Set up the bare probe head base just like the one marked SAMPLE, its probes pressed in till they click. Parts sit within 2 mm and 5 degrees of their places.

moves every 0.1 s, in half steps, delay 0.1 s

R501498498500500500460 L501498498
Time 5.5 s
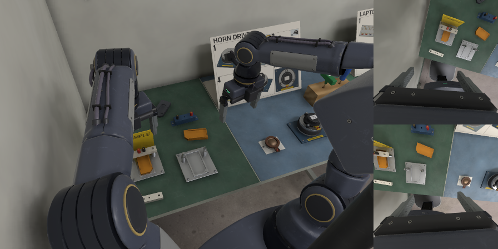C549 R541662403500600500586500551110e603583359 L467645361500600500586500552110e475582284

R497502500500498500460 L501498491
R494510505500492500460 L504500481
R486520512500482500500 L506500460
R476532520500474500500 L508498440
R464546531502462501468 L511498425
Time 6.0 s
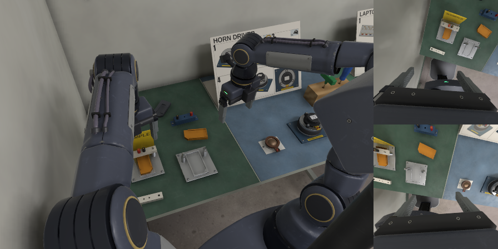C549 R539665405500600500581500559093e602584362 L467645356500600500586500552110e476582280

R455556540502450501500 L513500421
R449564545502444501500 L510500436500500500500
R444570549500440500500 L506498456
R446570550500442500500 L504498476
R446572550502440501500
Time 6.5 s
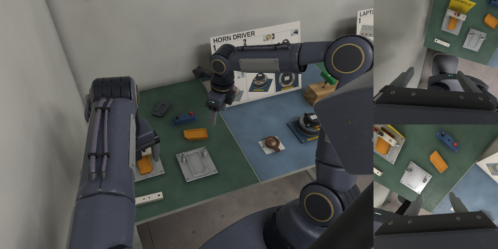C549 R526681417500600499544500590068e589591377 L469645340500600500586500552110e479583263

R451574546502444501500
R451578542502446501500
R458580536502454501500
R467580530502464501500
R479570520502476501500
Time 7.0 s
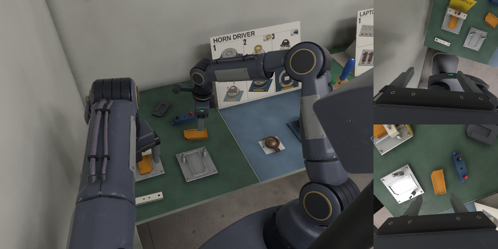C549 R514702428500600499498501600068e576607393 L470645340500600500586500552110e479583262

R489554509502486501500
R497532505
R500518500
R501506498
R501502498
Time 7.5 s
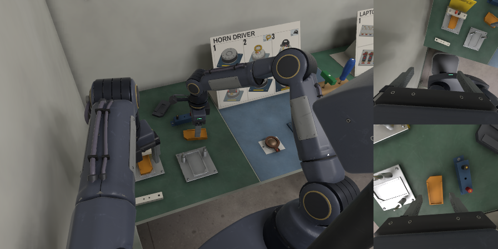C549 R511713431500600500489500599068e571615398 L470645340500600500586500552110e479583262

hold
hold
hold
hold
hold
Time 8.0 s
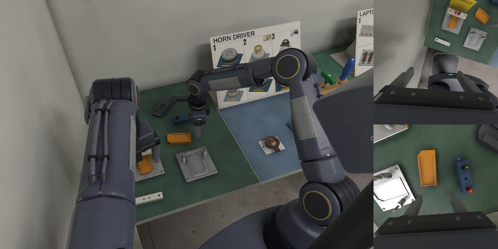C549 R511713431500600500489500599068e571615399 L470645340500600500586500552110e479583262

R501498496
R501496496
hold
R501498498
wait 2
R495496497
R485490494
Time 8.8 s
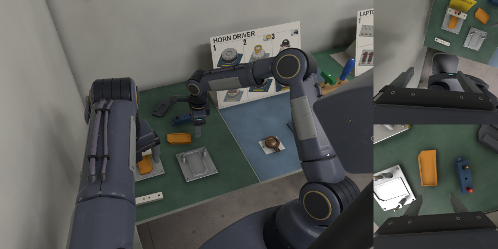C549 R511713431500600500490500599068e571614398 L470645340500600500586500552110e479583262

R461488485500502500500
R437490475500504500500
R434496476500504500500
R446504479500504500500
R466508486
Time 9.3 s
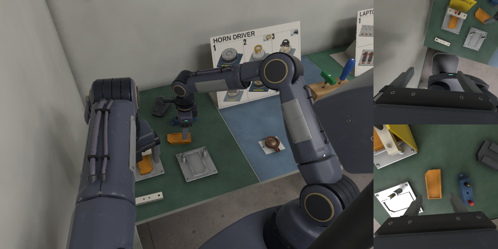C549 R498711426500600500492500600068e562616397 L470645340500600500586500552110e479583262

R483508493
hold
hold
hold
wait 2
R501506498
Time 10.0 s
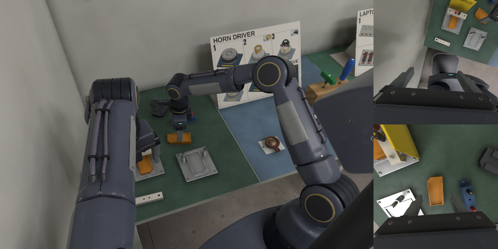C549 R495713425500600500493500600068e558619397 L470645340500600500586500552110e479583262

R501514498
R501528498
R500534500
R500530500e495522511
R501518498502502501460
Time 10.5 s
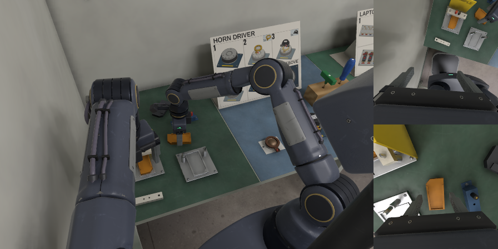C549 R495719425500600500493500600068e557621398 L470645340500600500586500552110e479583262

R500510497500500500460
R500504497500500500460
hold
R501498498502500501460
R501498498500500500460
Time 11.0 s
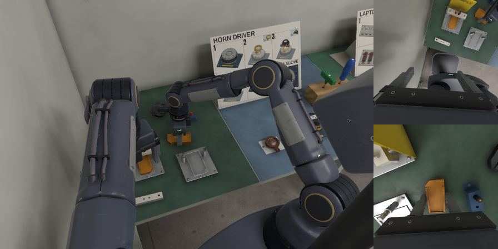C549 R494721425500600500493500600046e557623399 L470645340500600500586500552110e479583262

R501498498500500500490
R501498498500500500490
R500498500500500500490
hold
hold
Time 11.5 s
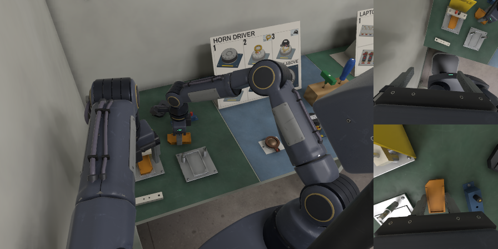C549 R494721425500600500493500600045e557623399 L470645340500600500586500552110e479583262

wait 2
R501488498
R502472497500498500500
R506452492500488500500
R509440484500476500500
R515436474500456500500
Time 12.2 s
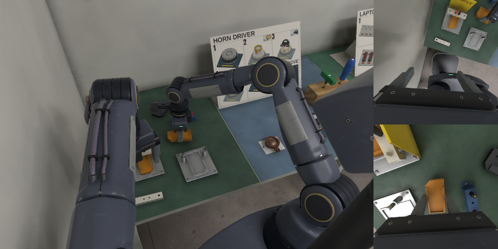C549 R495714424500600500487500599045e558620398 L470645340500600500586500552110e479583262

R521442463500436500500
R525454457500424500500
R528464453500420500500
R528478456500420500500
R526486455500418500500
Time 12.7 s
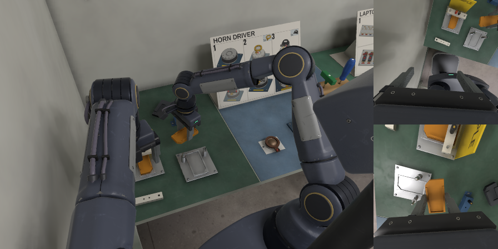C549 R501702414500600500431499573045e568611395 L470645340500600500586500552110e479583262

R528494453501418498500e531496505
R526502452500420500500
R528512453498418499500
R526522455498420499500
R523534460500428500500
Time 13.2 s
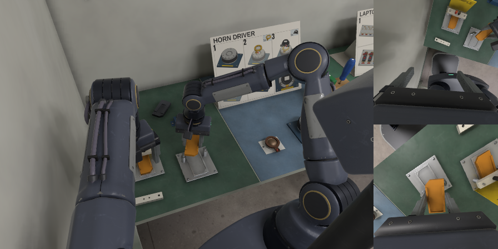C549 R508703402500600500400500505045e577609395 L470645340500600500586500552110e479583262

R520544468500442500500
R510544478500462500500
R506540487500480500500
R505526493
R502514497500498500500
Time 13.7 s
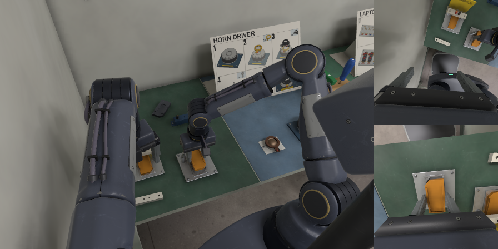C549 R511714396500600500406500467045e577613399 L470645340500600500586500552110e479583262

hold
hold
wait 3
R503504500500500493500
R504508498498500486500
R502510497498500486500
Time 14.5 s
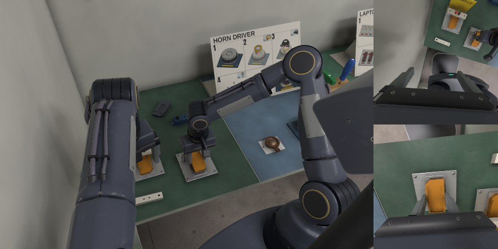C549 R511715396502600500406502467045e575614399 L470645340500600500586500552110e479583262

R501508498
R497506500500502497500
R493502503500502500500
R496502502501500506500
R499504502504500512500
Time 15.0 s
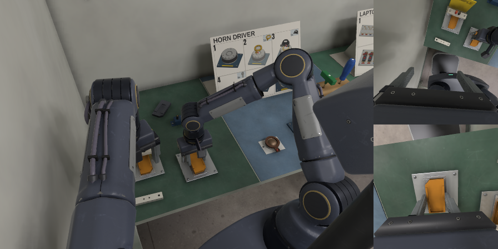C549 R511718396509600498406508467045e571617400 L470645340500600500586500552110e479583262

R502506501502500514500
R502506501502500511500
R503504500
R503502500500500503500
hold
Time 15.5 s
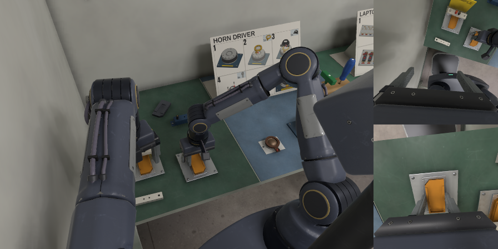C549 R511719396500600500406500467045e575616400 L470645340500600500586500552110e479583262

hold
R503502500500500500510
hold
hold
hold
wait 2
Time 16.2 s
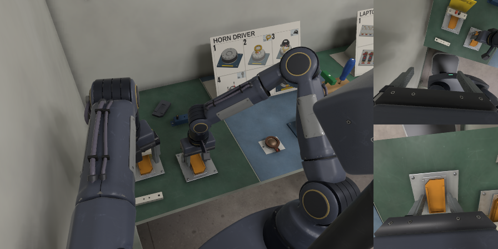C549 R511719396500600500406500467055e575616400 L469645340500600500586500552110e479583262

hold
hold
R501488498
R498476496500502500491
R489472488500514500500
R474472477500528500500
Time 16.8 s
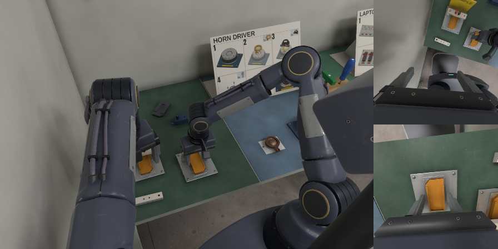C549 R511716396500600500405500469055e576615400 L470645340500600500586500552110e479583262

R457476463500546500500
R445480452500562500500
R436486441500574500500e433492470
R428490435500582500500e425496465
R425494433500586500500e420498457
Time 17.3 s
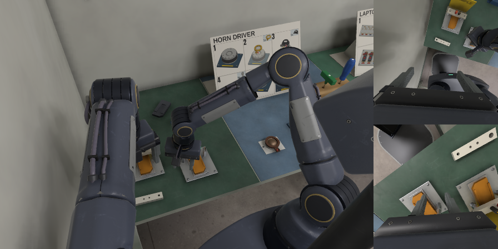C549 R497711384500600500402500521046e564611394 L470645340500600500586500552110e479583262

R425496433500586500500e422500451
R425500433500586500500e423502446
R430502436502582501500e427506447
R437506444502572501500e438508452
R447508453499562502500
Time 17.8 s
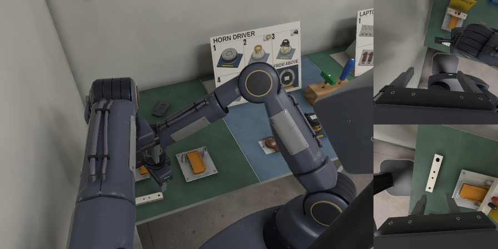C549 R477711367500600500445500583046e544611381 L470645340500600500586500552110e479583262

R462510467499546502500
R476510476500528500500
R488506486500514500500
R496506495502506501500
R498502499
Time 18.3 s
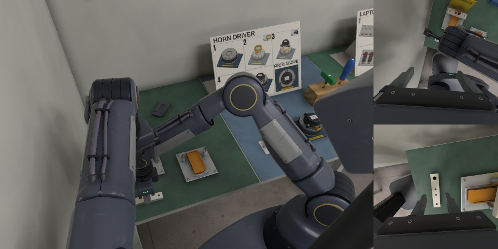C549 R469714361500600500473500596046e534614373 L470645340500600500586500552110e479583262

hold
hold
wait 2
R501506498
R501514498
R503526500
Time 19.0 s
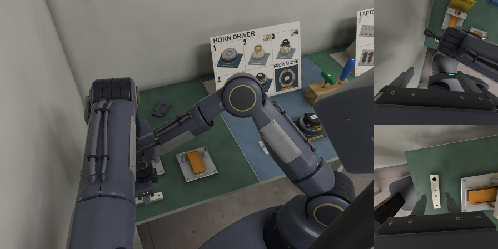C549 R469715361500600501473499596046e533614373 L470645340500600500586500552110e479583262

R502534501
R500532500
R501520498500500500460
R501510498499500502460
R501504498499500502460
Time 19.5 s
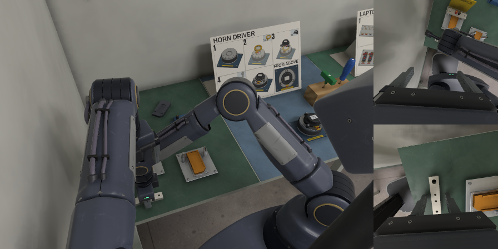C549 R469722361500600500473500596046e531618373 L469645340500600500586500552110e479583262

hold
R501498498500500500460
R501498498500500500472
hold
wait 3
R502488501
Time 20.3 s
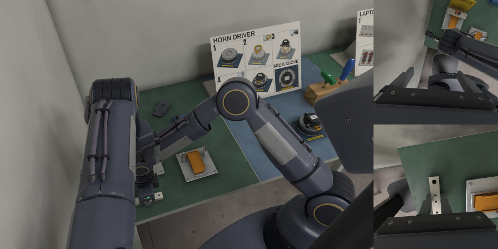C549 R469723361500600500473500596021e531618373 L470645340500600500586500552110e479583262

R507474505
R521460519
R540452537
R558450557501498498500
R567454568500496497500
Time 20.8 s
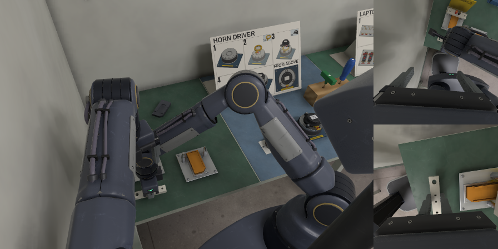C549 R473715365499600500473500596021e537612376 L470645340500600500586500552110e479583262

R572458575498496499500
R574464576500496500500
R576468577
R577474575501496498500
R577482575
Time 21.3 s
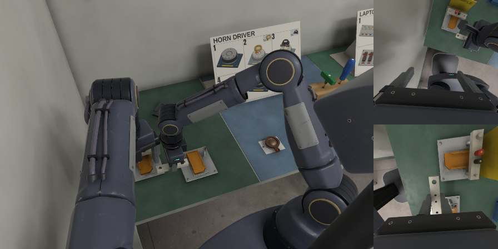C549 R492705385500600500470500595021e558604383 L469645340500600500586500552110e479583262

R572492572500498500500
R554504555500498500500
R539514539e529510518
R521514519
R508510506
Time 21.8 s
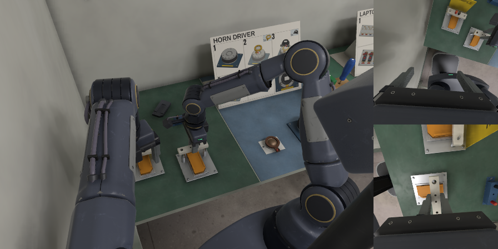C549 R508704401500600500467500595021e572602388 L469645340500600500586500552110e479583262

R501504498
hold
hold
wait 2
R500504500500498500500
R500508500
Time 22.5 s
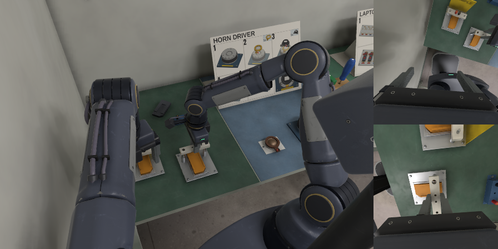C549 R509706402500600500467500594021e572603389 L470645340500600500586500552110e479583262

R500512500
R501510498
R501512498
R501516498
R501518498
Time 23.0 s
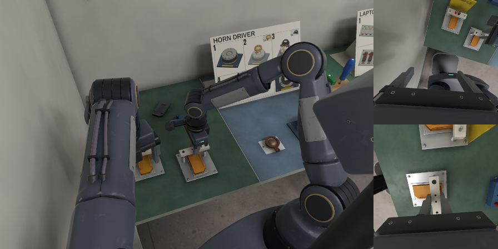C549 R509709402500600500467500594021e571604390 L470645340500600500586500552110e479583262

R501514498
R501510498
R501508498
hold
hold
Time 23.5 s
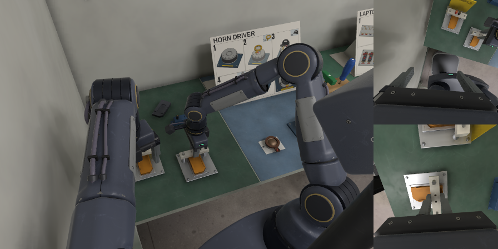C549 R509713402500600500466500594021e570606391 L470645340500600500586500552110e479583262

R503502500500500500511
hold
hold
hold
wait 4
R501488498
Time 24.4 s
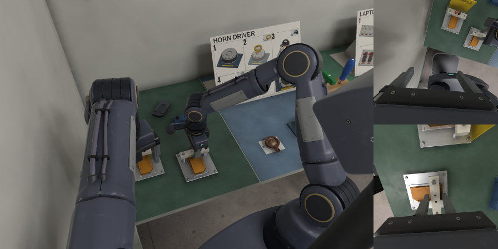C549 R509713402500600500466500594032e570606391 L470645340500600500586500552110e479583262

R500476500
R495468514
R487466532
R479474558
R471482577
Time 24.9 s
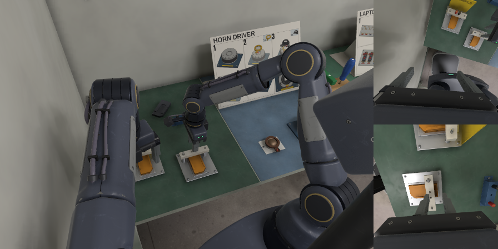C549 R507707407500600500466500594032e571605391 L470645340500600500586500552110e479583262

R467492589
R467498594
R468502595
R468506592
R468510588
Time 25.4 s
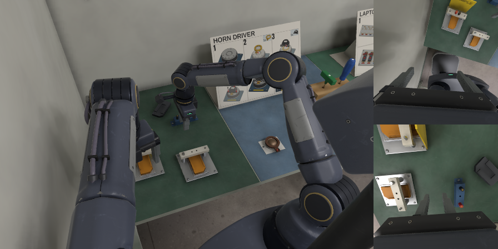C549 R499706431500600499466501594032e564616397 L470645340500600500586500552110e479583262

R472510575
R478510556
R487510537
R493506517
R497504508
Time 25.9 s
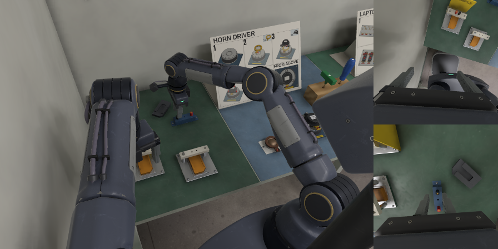C549 R493709447500600499466501594032e554631401 L470645340500600500586500552110e479583262

hold
hold
hold
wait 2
R501510498
R501524498
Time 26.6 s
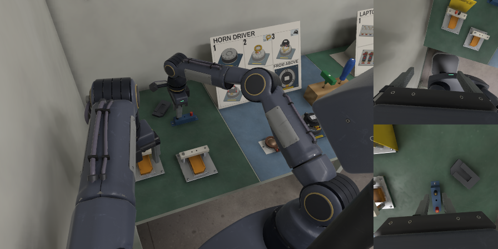C549 R493709448500600500466500594032e553632402 L470645340500600500586500552110e479583262

R501532498
R501528498500500500468
R501518498
hold
hold
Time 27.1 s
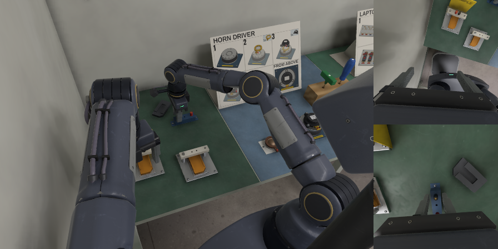C549 R493716448500600500466500594032e553636402 L470645340500600500586500552110e479583262

hold
hold
hold
hold
hold
R501486498
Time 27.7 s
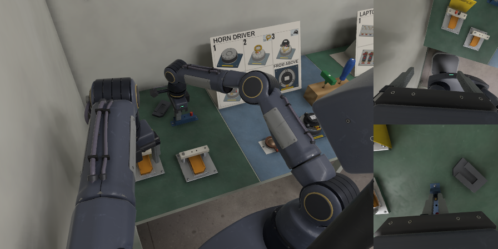C549 R493716448500600500466500594011e553636402 L470645340500600500586500552110e479583262

R501472498
R502462494
R505460486
R515464464
R526470438e545438492
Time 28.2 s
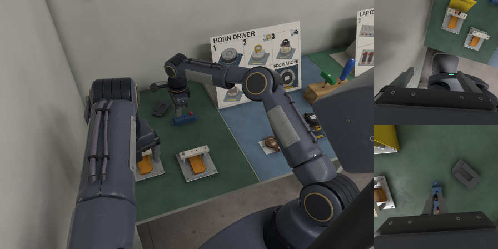C549 R493708446500600500466500594011e554631401 L470645340500600500586500552110e479583262

R537474416
R540478404
R545480397
R544484399
R542488400
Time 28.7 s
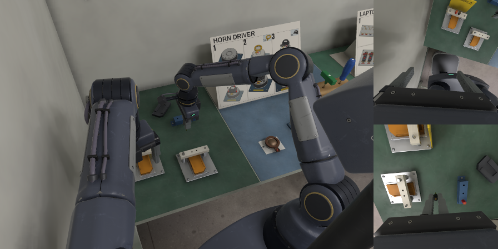C549 R503703423500600501466499594011e567612396 L470645340500600500586500552110e479583262

R539492405
R530498426
R521502449
R512502472
R506502485
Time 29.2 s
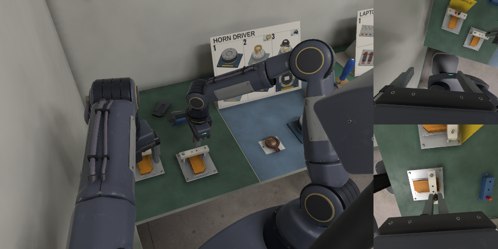C549 R511702404500600500466500594011e575601388 L470645340500600500586500552110e479583262

hold
R501500498
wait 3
R501504498
R503510500
R502514501
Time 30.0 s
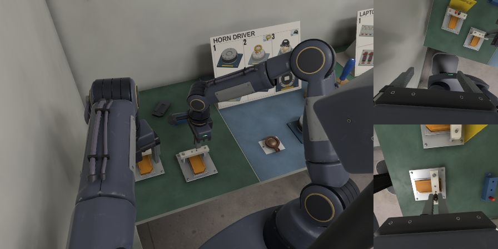C549 R511703403500600500466500594011e575601388 L470645340500600500586500552110e479583262

R500514500
R501518498
R501520498
R501518498
R501514498
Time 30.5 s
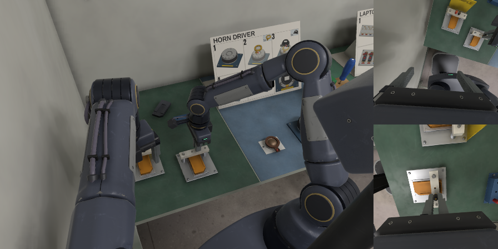C549 R511707403500600500466500594011e573603389 L470645340500600500586500552110e479583262

R501514498
R501514498
R501518498
R501522498 L500500500
hold
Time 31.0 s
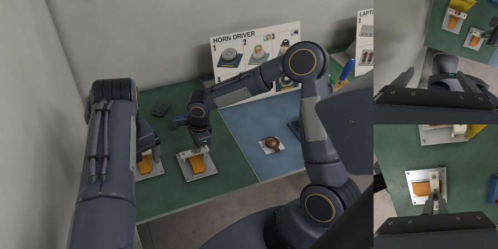C549 R511709403500600500466500594011e572604390 L470645339500600500586500552110e479583262

hold
hold
R503508500
R503500500
R503494500
R501492498
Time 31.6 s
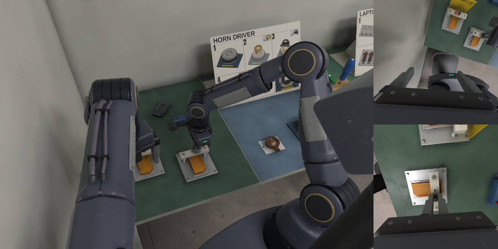C549 R511710403500600500466500594011e572604390 L469645340500600500586500552110e479583262

R501492498
hold
hold
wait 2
R501502498
R501506498500500500510
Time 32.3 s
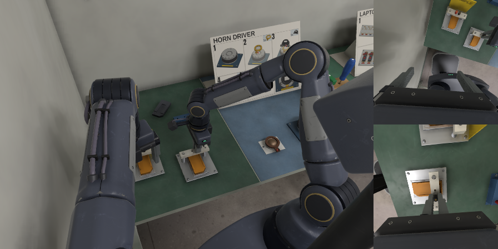C549 R511709403500600500466500594011e572603390 L469645340500600500586500552110e479583262

R501506498
hold
hold
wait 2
R501486498
R502474501500500500513
